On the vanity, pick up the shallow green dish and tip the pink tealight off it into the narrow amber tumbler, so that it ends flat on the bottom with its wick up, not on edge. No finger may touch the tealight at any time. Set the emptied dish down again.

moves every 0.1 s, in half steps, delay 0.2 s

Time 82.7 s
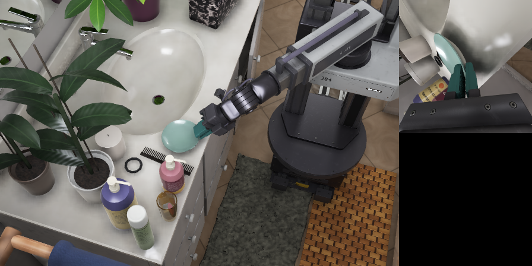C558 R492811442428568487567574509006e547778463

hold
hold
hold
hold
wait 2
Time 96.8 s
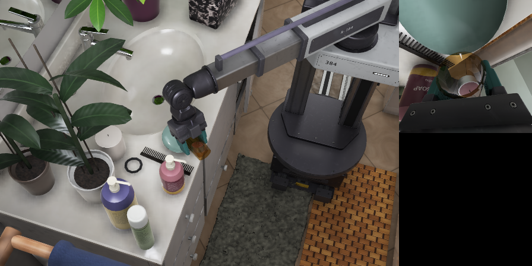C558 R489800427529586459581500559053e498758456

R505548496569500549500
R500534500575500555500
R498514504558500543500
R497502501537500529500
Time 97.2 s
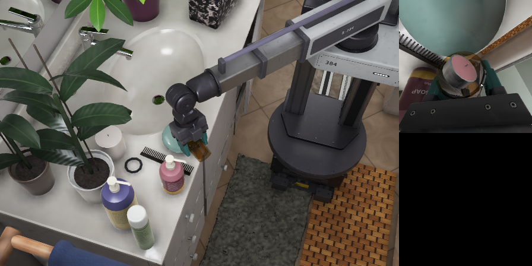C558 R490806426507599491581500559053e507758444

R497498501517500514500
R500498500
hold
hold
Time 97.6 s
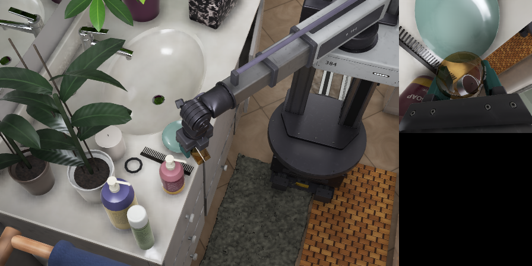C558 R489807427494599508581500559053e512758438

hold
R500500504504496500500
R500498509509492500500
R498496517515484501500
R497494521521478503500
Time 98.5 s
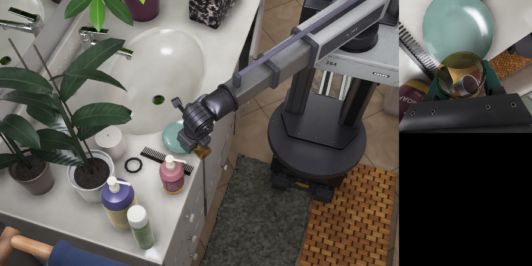C558 R489805432489596524568490573053e514758436

R496482528530472503500
R495480527530470503500
R494478528529470502500
R495478527528470504500
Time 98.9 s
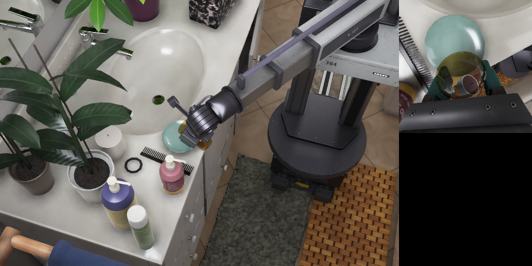C558 R488802437480590540553476581053e517758434

R495476527529470505500
R496474525529470505500
R496472525528472504500
R496472525528472504500
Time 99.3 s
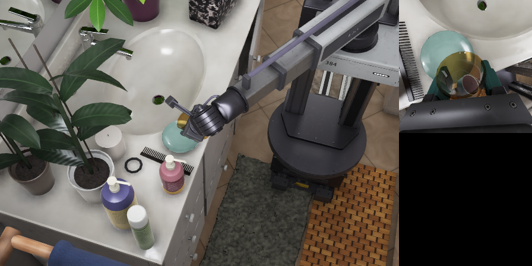C558 R487797443467579552535459584053e521758434

R495470527530470503500
R495470527530470503500
R496470525529470505500
R494468524528472504500
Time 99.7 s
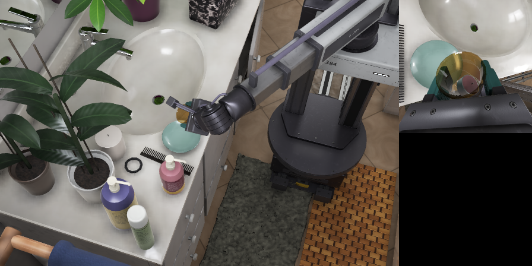C558 R486792448456569558521445581053e526758436

R494468524528470504500
R494468524528470504500
R496466525529470505500
R495466522529470505500
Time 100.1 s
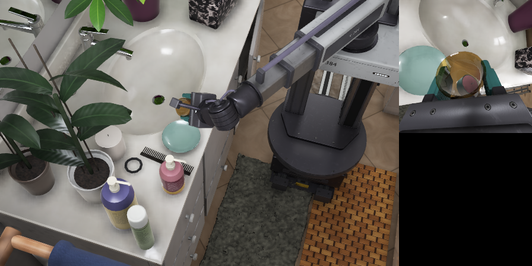C558 R484786452443557559507432573053e531758440

R495468522528472504500
R496470520526474503500
R496476516521480503500
R497484510515486501500
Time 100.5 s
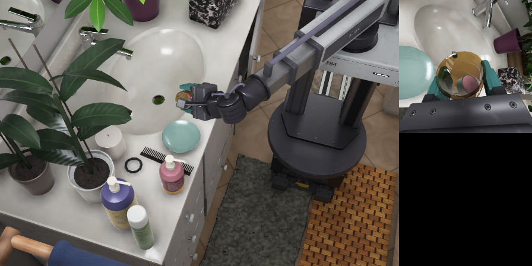C558 R483780457431545557496419559053e536758445

R499492506506492501500
hold
hold
hold
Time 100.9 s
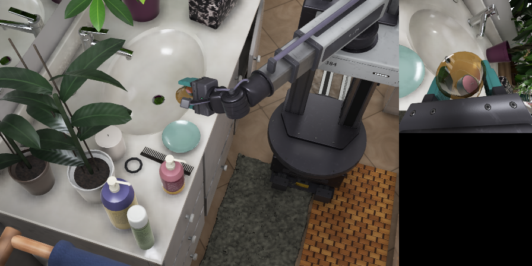C558 R483778458427540555493416553053e538758448

hold
R501508498e499508497
R501522498e499524497
R500542500e498538499
R500556500e497548501
R500564500e497552501
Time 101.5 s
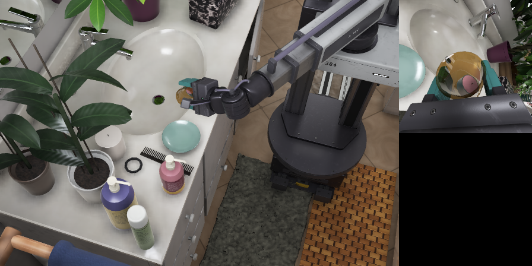C558 R483780458427541555493416553053e538762448

R500562500e497550501
R500560500e497550501
R500556500e498550499
R500556500e500550500
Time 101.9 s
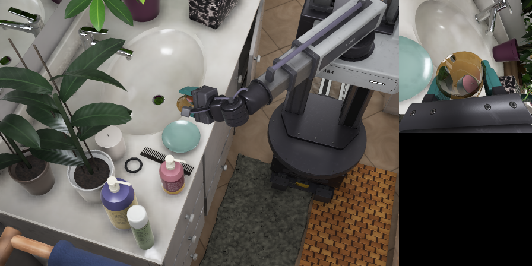C558 R483791458427542554492416554053e537772448

R500550500e501550498
R500536500e501542498
Re501524498
hold
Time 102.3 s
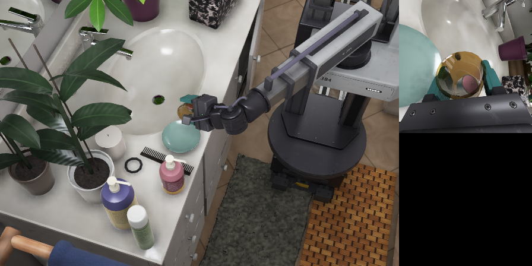C558 R483801458427541554493416554053e538781448

hold
R500492500518500492500
R500486500537500482500
R499478497549500477500
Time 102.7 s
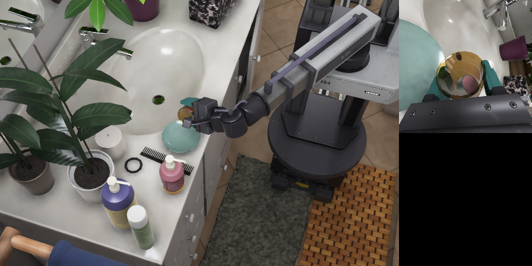C558 R483802458427540555493415553053e537782447

R498474495552500476500
R496464491562500470500
R495460488565500469500
R497486496521502491500
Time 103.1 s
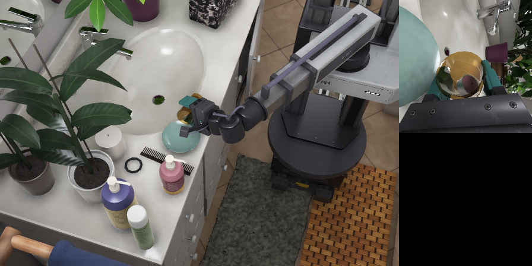C558 R483797457433530568476405518053e534782441

R503518506468502517500
R505530512450500525500
R503524506463500518500
R502516501475500512500
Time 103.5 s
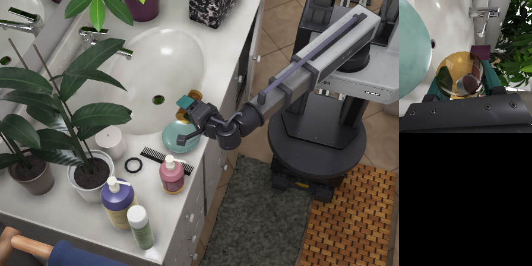C558 R483797458433531567479405522053e534782441

R502514501478500511500
R502512501478500511500
R501512503475500512500
R500510500474500511500
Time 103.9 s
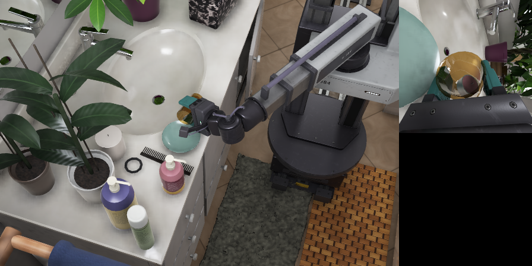C558 R483800458431535563485408536053e536782444

R500508500474498511500
R500506500482500508500
hold
hold
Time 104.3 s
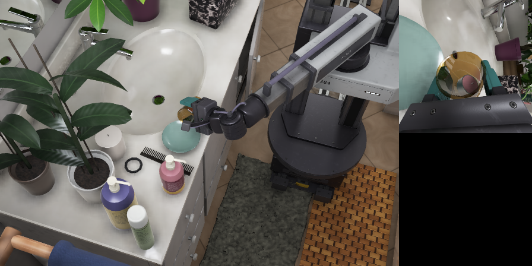C558 R483802458427540556492415552053e537782447

hold
R500492500521498491500
R498482499543498480500
R497474496556500473500
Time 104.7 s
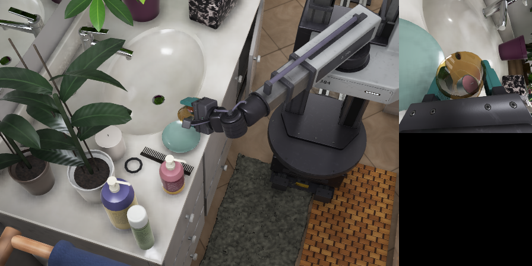C558 R483802458428540556492415552053e537782447

R497470494558502473500
R497460489566500470500
R495456488567500468500
R497484496521500491500
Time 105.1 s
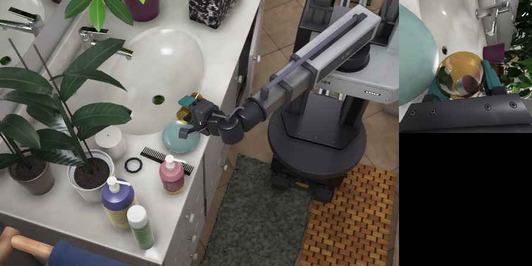C558 R483797457434530568476405519053e533782440

R502520508465502518500
R505536512443500528500
R505532507451500523500
R504522502466500516500
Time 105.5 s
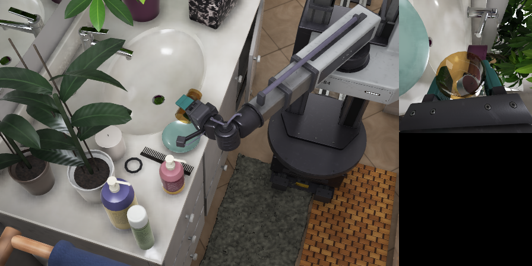C558 R483795457434528570475404514053e534782441

R502514501473500512500
R502512501475500512500
R501510503475498512500
R502510501475500512500
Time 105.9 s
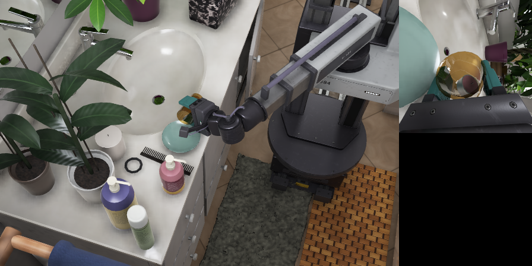C558 R483800458430536562486408538053e536782444

R500510500475500512500
R500506500483500507500
hold
R500500500
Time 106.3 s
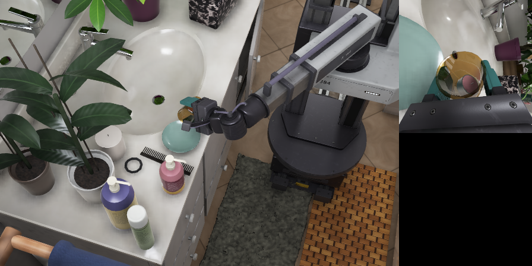C558 R483802458428540556493414551053e537782447

hold
hold
R500490500524500490500
R498480499546500478500
R498472495561500472500
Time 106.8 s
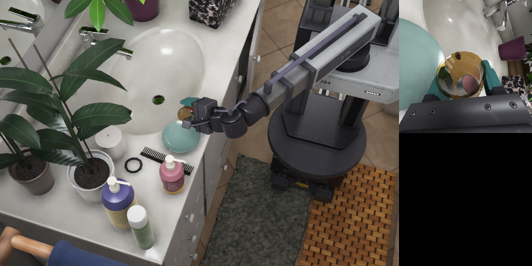C558 R483802458428540556492415552053e537782447

R497466494564500471500
R495454488571500466500
R493452487568500467500
R498484495521500491500
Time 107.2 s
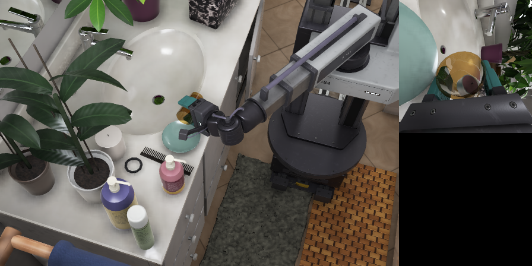C558 R483795457435526571472405509053e533782439

R502522508464500519500
R507540513438500530500
R506536510443500526500
R504526505457500520500
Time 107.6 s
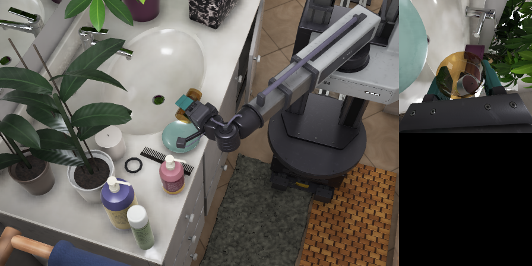C558 R483796457434528569475404515053e533782440

R501518503469500515500
R502512501475500512500
R502512501476500510500
R502510501475500512500
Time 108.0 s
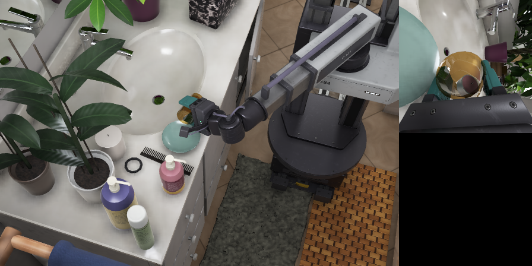C558 R483800458430536562485408536053e536782444

R500510500475500512500
R500506500482500508500
hold
hold
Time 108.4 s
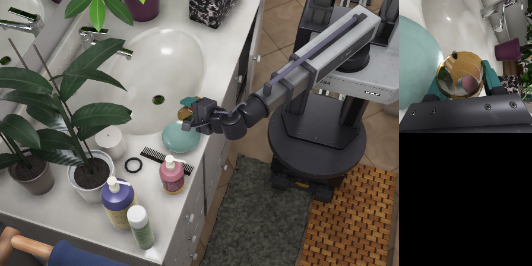C558 R483801458427539556492414550053e538782447

hold
R498490499526500487500
R498478499550500475500
R497468494566500467500
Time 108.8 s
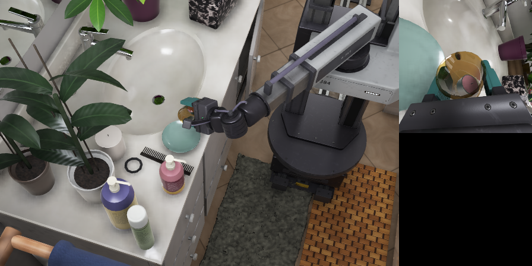C558 R483802458427540556493415552053e537782447

R498460492568500467500
R493450487574500465500
R494450485570500468500
R497482496522500489500
